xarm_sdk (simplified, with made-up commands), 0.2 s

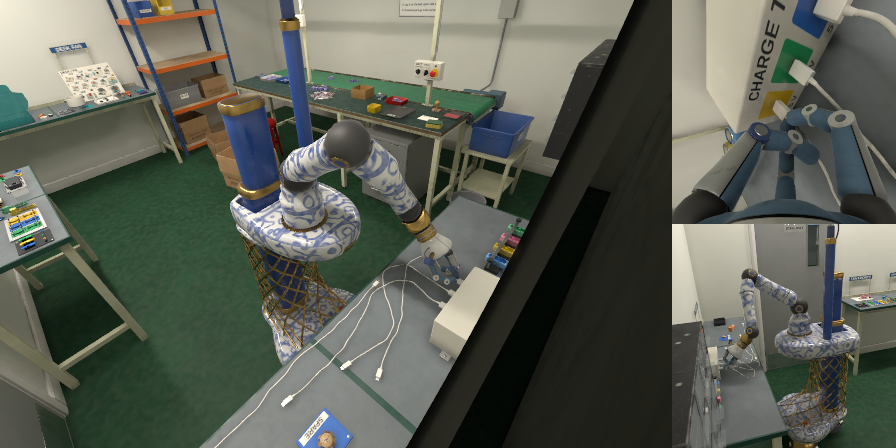R 553 137 60, 71 3 -70, -70 14 -70, 17, tips 0 28 103, 8 8 138, -6 8 137. Base. Camera 724 -496 759, -56 54 -63, 73 68 -7
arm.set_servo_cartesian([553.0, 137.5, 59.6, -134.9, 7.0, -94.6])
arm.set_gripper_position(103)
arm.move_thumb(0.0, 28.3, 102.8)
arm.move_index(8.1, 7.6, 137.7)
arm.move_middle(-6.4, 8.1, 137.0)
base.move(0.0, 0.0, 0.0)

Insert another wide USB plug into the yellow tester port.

arm.set_servo_cartesian([547.0, 136.0, 55.4, -134.3, 7.0, -94.7])
arm.set_gripper_position(0)
arm.move_thumb(0.0, 27.9, 102.0)
arm.move_index(-0.7, 1.4, 133.2)
arm.move_middle(5.0, -2.1, 127.5)
base.move(0.2, 0.0, 0.0)
